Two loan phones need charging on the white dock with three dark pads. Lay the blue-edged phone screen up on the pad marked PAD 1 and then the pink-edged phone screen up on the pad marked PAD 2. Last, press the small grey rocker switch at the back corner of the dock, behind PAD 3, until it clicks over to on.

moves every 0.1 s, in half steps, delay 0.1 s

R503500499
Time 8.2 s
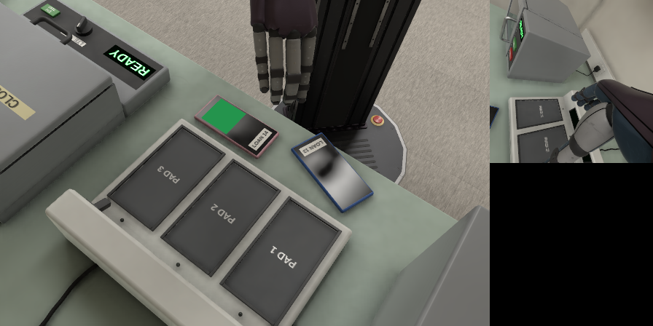C559 R513585335500600500513500401080t513490603i518589604m503590605r489590602l476588586e471559411

hold
R504502501502504497500
R509504501504508491500
R513508499507514486500
R517514500510520478500
R520518499514526473500
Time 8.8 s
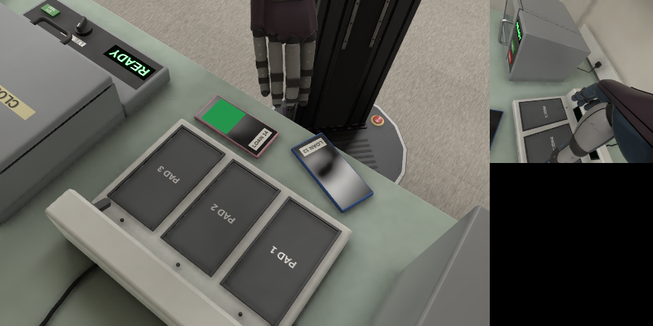C559 R515587335510599504504504400080t513490603i518589604m503590605r489590602l476588586e472561410

R524520500517532468500
R528522497520538463500e501508488
R533526498525544459500e502506487
R534526496530550455500e503504485
R537528496534556453500
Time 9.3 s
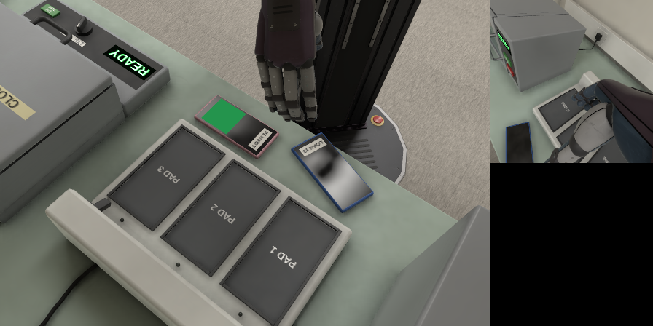C559 R523593335544589513475526407080t513490603i518589604m503590605r489590602l476588586e472563407

R538528494539562454500
R541532494543566454500e507514478
R540532491548570455500e509510477
R538532490553574458500e510508475
R537534491556578461500e512508472
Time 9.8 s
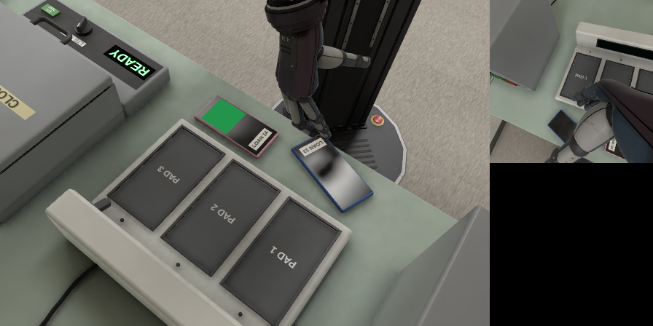C559 R532599333577563506452565442080t513490603i518589604m503590605r489590602l476588586e474566403

R533536494560580466500e511512476
R532538495564582471500e512512475
R528542497567584476500e514508473
R528542497570586480500e514504473
R523542501571584485500e515500471
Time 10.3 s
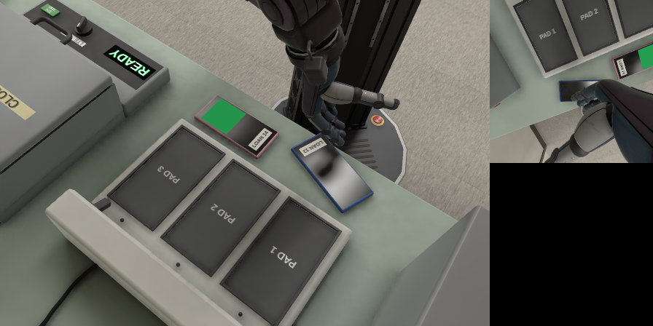C559 R540608330586544475460589520080t513490603i518589604m503590605r489590602l476588586e477568396

R520540506570582490500e515494471
R518540510571582495500e516498472
R514538512572582501500e516496472
R510536517569578506500e516492472
R509532518565576511500e515490474
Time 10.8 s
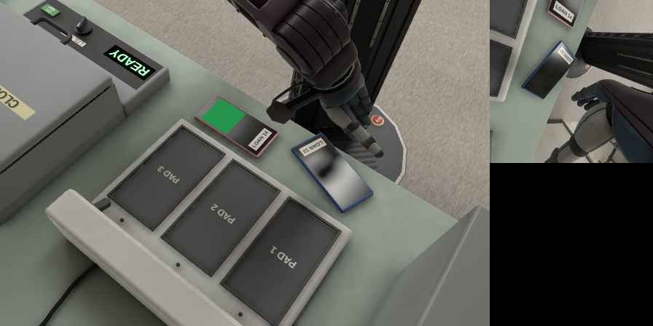C559 R543620331558566452509553584080t513490603i518589604m503590605r489590602l476588586e482567387

R505526521563572514500e516494477
R505522521560568514500e516490477
R504520522555564515500e512488482
R504516519551560518500e511488483
R502510518546554517500e513494485
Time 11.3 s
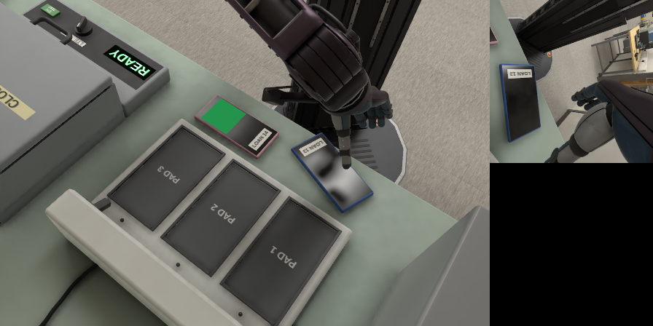C559 R542626337524592468556514582080t513490603i518589604m503590605r489590602l476588586e486565381

R502508516542548516500e510492485
R502506516538544516500e511490488
R501504513530538516500e506492492
R500500510525532512500e506490492
R502502508519524511500
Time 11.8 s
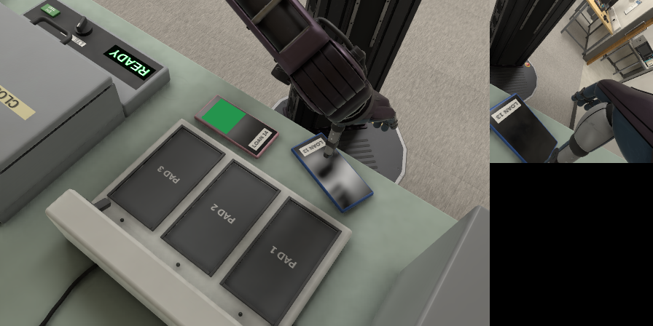C559 R542628341504600493581501559080t513490603i518589604m503590605r489590602l476588586e488563378

R501498506514518507500
R501500506508510506500
hold
hold
R502498501500500500500
hold
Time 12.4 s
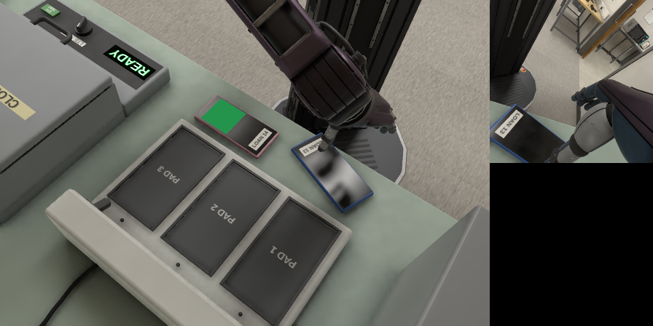C559 R542628342500600500586500552080t513490603i518589604m503590605r489590602l476588586e489562378

hold
hold
hold
R503500502
hold
R503498502
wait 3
R501510503
R501522503
R499532502
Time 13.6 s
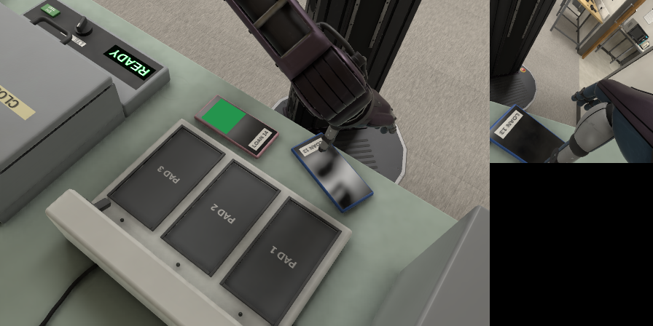C559 R542629342500600500586500552080t513490603i518589604m503590605r489590602l476588586e489562378

R499536502
R499540502
R497542501
R497544501
R499542502
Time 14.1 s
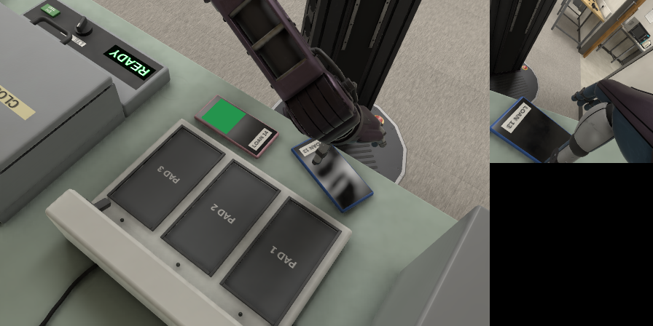C559 R541640342500600500586500552080t513490603i518589604m503590605r489590602l476588586e490568376

R499536502
R499528502
R501516503
R502504501
hold
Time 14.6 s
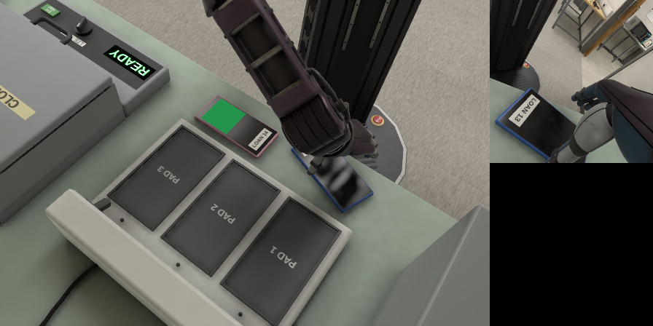C559 R540646342500600500586500552080t513490603i518589604m503590605r489590602l476588586e491570375

hold
R502504501t500503501i500498501m500499500r500497500l500498501
R502508501t500510503i500495502m500497501
R502514501t500504501i500498501m500499500r500497500
R502518501t500513503i500493502m500495501
R502522501t500497499i500501499m500498499l500499501
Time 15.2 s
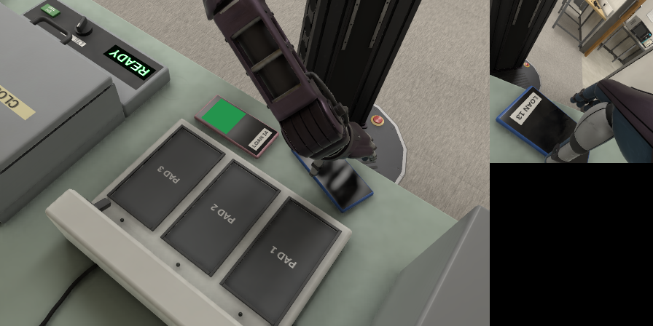C559 R540649342500600500586500552077t513497605i518585606m503587606r490587602l476586587e492572375

R502522501t500496499i500501500
R502522501l500500501
R502518501m500501500
R502516501
R502512501
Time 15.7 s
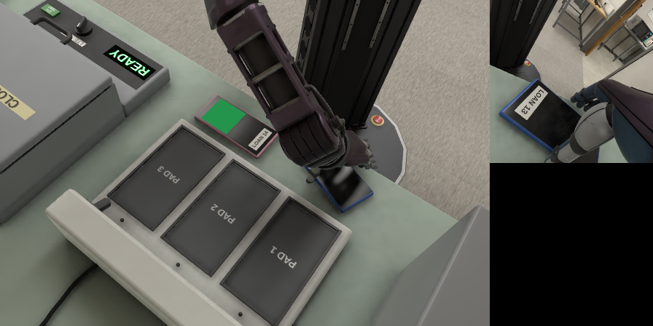C559 R540654342500600500586500552080t513493604i518586605m503586605r490586602l477584588e494575374

R502508501
R502502501
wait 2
Rt500506500i500496500m500495500r500495500l500495502
hold
Ri500496500m500495500r500495500l500495502
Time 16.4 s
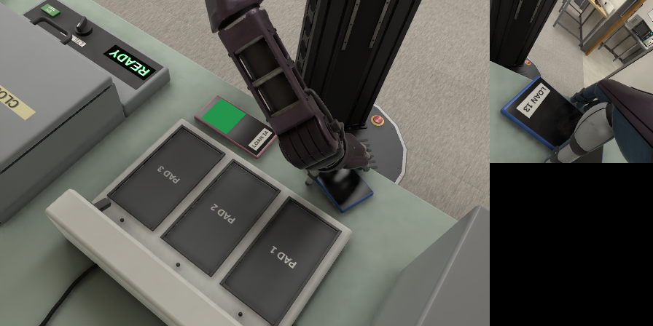C559 R540655342500600500586500552079t513494604i518585606m503586605r490586602l477583588e494575374

Rt500504500i500496500m500495500r500495500l500494502
Rt500505500i500495500m500495500r500495500l500495501
Rt500501500i500498500m500499500r500495500l500496500
Rt500511501i500498501m500499500r500499500l499505498
Rt500520500i500494501m500497500r500498500
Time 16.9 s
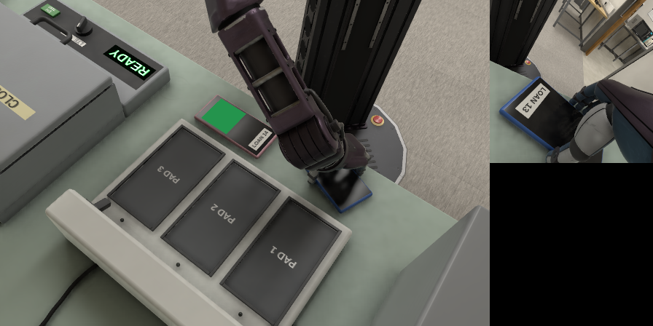C559 R540655342500600500586500552070t513497604i518580605m503580605r490579602l478569593e494575374

Rt500528499i500489501m500494500
Rt500525499i500488501r500496500
Rt500525499i500487501m500492500l500503499
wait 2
R502496501
R502490501
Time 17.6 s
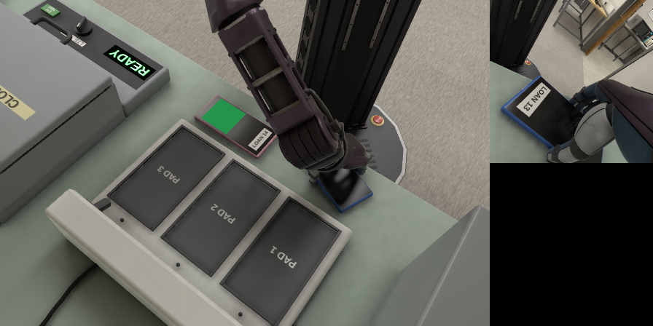C559 R540655342500600500586500552067t513501605i518580606m503580605r489580602l478575592e494575374

R502484501
R502478501
R502474504
R502470504t499525499r501495501
R502464501
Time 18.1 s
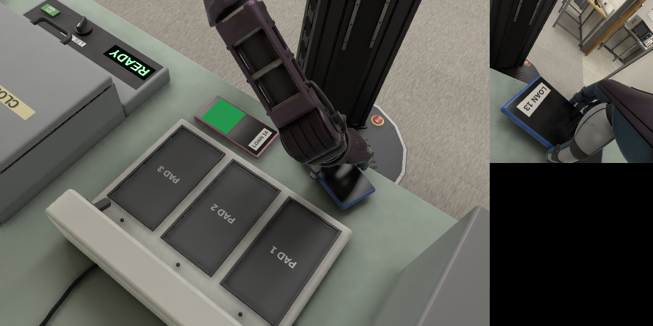C559 R540650342500600500586500552067t513501605i518580606m503580605r489580602l477575592e492573375

R502462501
R502460501r500496500
R502462501
R502468501
R501476503
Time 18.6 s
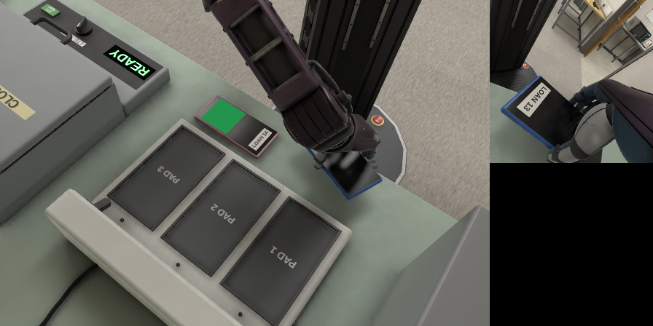C559 R540642341500600500586500552067t513501605i518580606m503580605r489580602l477575592e490569376

R501486503
R503492502
hold
hold
hold
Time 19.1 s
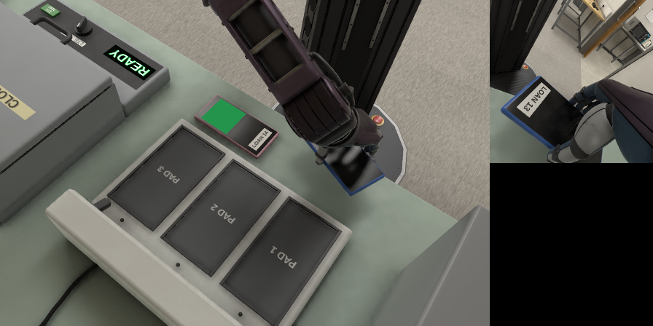C559 R540640342500600500586500552067t513501605i518580606m503580605r489580602l477575592e490568377

R498498496500506500500
R493500488500510500500
R490500483500514500500
R489498480500518500500
R489496478500520500500
R486498474500522500500e498494503
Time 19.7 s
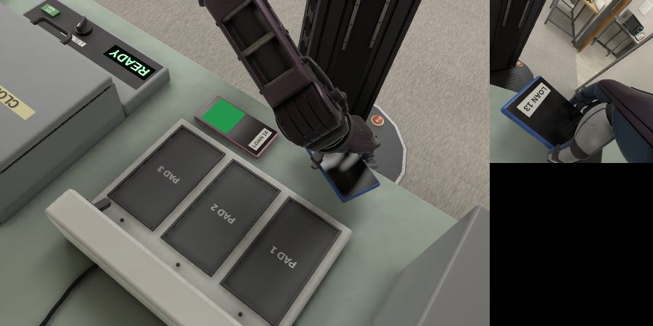C559 R538640339500600500590500544067t513501605i518580606m503580605r489580602l477575592e490568377

R485498473499524502500
R484498470499526502500
R484498470500528500500
R481498468498530499500
R479498467497530501500
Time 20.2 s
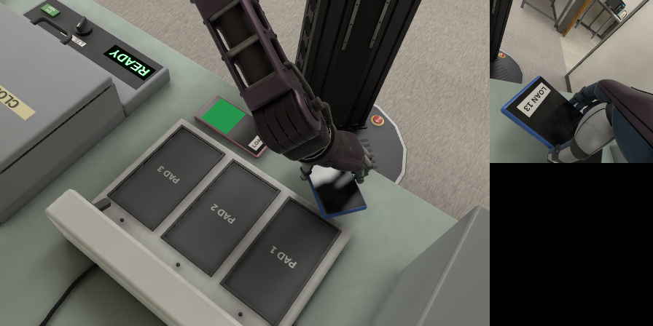C559 R534640330500600500598500521067t513501605i518580606m503580605r489580602l477575592e489568377

R480498465499530502500
R480496465500532500500
R479496464500532500500t499524499i499487501m501492500r501495501
R479498464500532500500
R480498462500532500500
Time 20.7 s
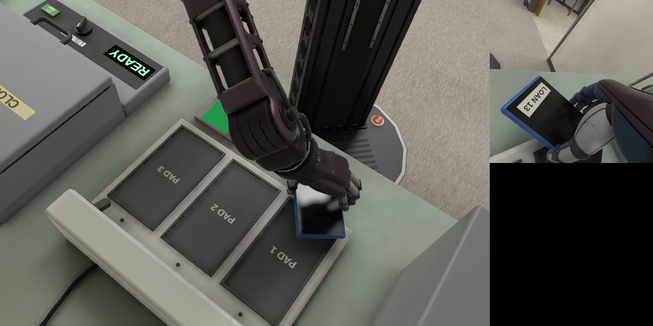C559 R529640322500600500600500497067t513501605i518580606m503580605r490580602l477575592e489568377

R481498463499532502500r500496500
R480498465497530501500
R482498466497530501500
R481498468500530500500
R483496469500528500500
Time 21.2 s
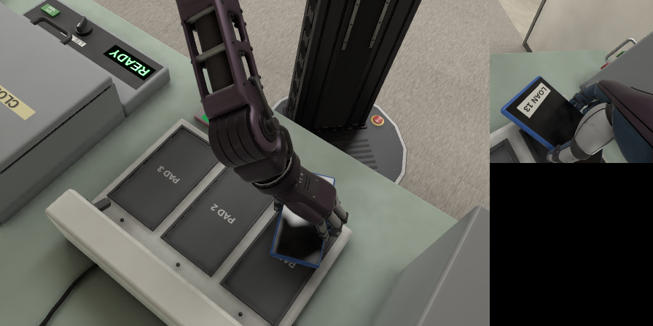C559 R523640312500600500595500468067t512501605i517580606m504580605r490580602l477575592e491569376

R484498470500528500500
R486498471499526502500
R486498474499524502500
R487496477499520502500
R487496479498518499500
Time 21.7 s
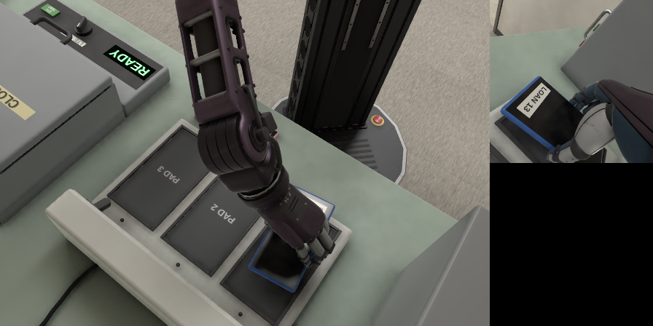C559 R519640305500600500586500449067t512501605i517580606m504580605r490580602l477575592e492570374

R491496482498516499500
R493496486500514500500
R497496493499508502500
R498496499499504502500
Rt501524499m500492500
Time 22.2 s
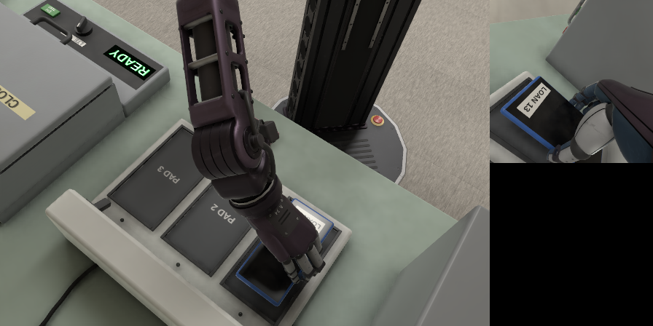C559 R516640301500600500579500439067t512501605i517580606m504580605r490580602l477575592e494570373

hold
hold
R503504502
R503510502
R502516501
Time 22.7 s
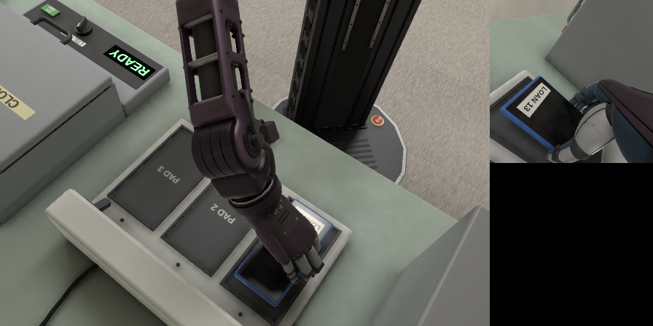C559 R516641301500600499579500438067t513501605i517580606m503580605r490580602l477575592e494570373

R502518501
R502518501
R502514501
R502512504
R502510504
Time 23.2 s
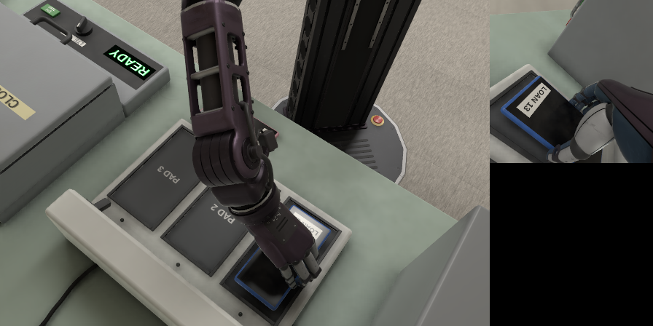C559 R516646300500600500579500439067t513501605i517580606m503580605r490580602l477575592e495573372

R502506501
R502504501
hold
hold
hold
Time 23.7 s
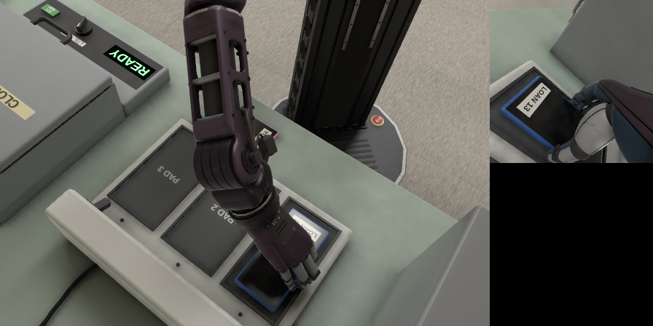C559 R516648300500600499579500439067t513501605i517580606m503580605r490580602l477575592e496575372

hold
hold
hold
R502496504
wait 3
Rt500512500i500494501m500496500r500498500l500501500
Rt501500500i500499500m500499500r500500501l500501500
Rt500498500i500502500m500502500r500502500l500502499
Rt500497500i500504500m500504500r500504500l500503499
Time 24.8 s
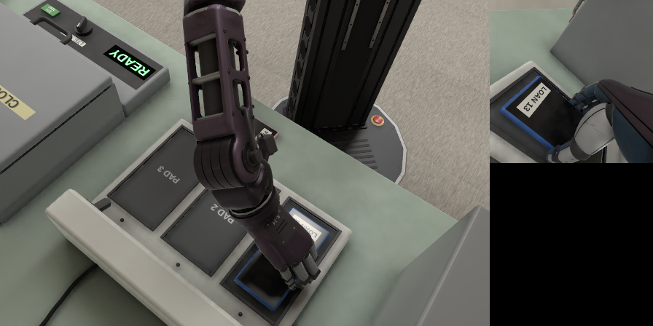C559 R516647300500600499579500439069t513499604i517580606m503580605r489580602l477576591e496574372

hold
Ri500501500
Rt500498500i500499500r500502500l500503499
Rl500506497
hold
Ri500501500
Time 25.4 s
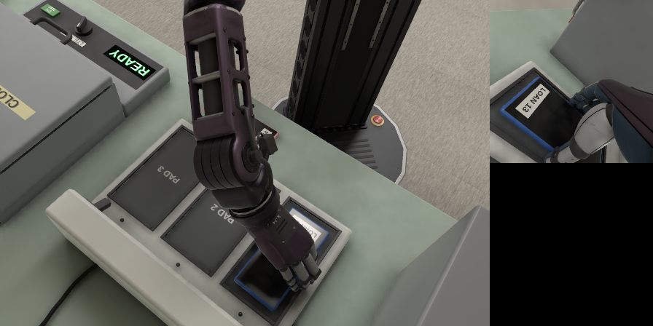C559 R516647301500600499579500439076t513495604i517584606m503584605r489585602l478581589e496574372

hold
Rl499503499
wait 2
R502488501e502488497
R502472501e502472497
R502456501e501458498
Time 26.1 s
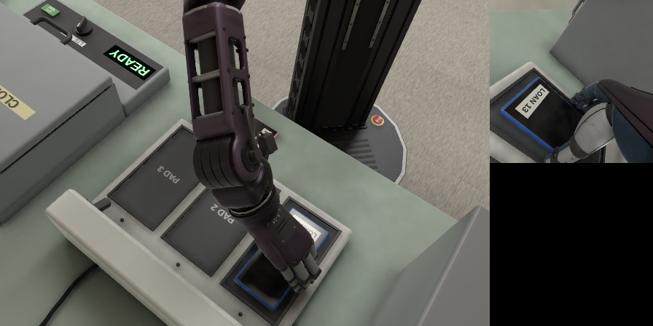C559 R516646300500600499579500439077t513495604i517584606m503584605r489585602l477584588e496574372

R502452504t500499500e501456498
R502458504e501460498
R501476503
R502490501
hold
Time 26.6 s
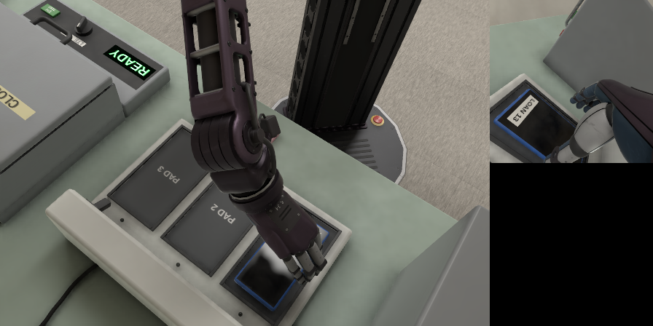C559 R516637301500600499579500439078t513494604i517584606m503584605r489585602l477584588e496564372

hold
hold
R500498510500494500500t500498500i500503500m500503500r500502500l500502499
R498498518500488500500
R495498525500484500500m500502500
R494498530500482500500
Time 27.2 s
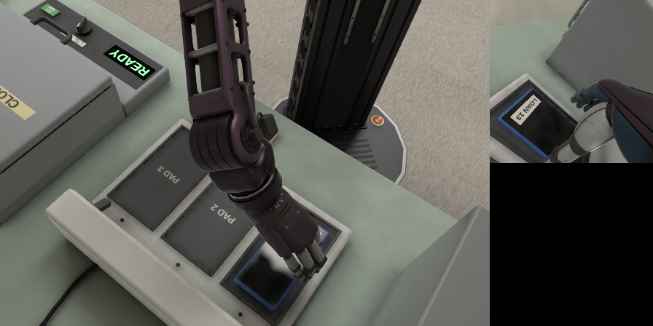C559 R516637302500600499582500443080t513492604i517586605m503587605r489587602l477585587e495564373

R494498534500478500500
R491498538500476500500
R492498540500474500500
R491498542500472500500
R491498545500470500500
